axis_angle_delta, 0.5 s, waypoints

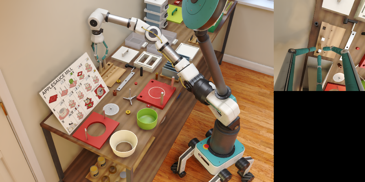R 544 -731 921, 0 0 -100, -24 97 0, 30, tips 0 -21 200, 18 11 200, -19 11 200. Base. Camera 1173 737 2119, -39 -61 -69, -85 53 0

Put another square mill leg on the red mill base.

position: 0.1 0.4 -2.1; gripper: 3.0; thumb: 0.0 0.0 0.0; index: 0.0 -0.1 0.0; middle: 0.0 0.0 0.0
base: 0.0 0.0 0.0
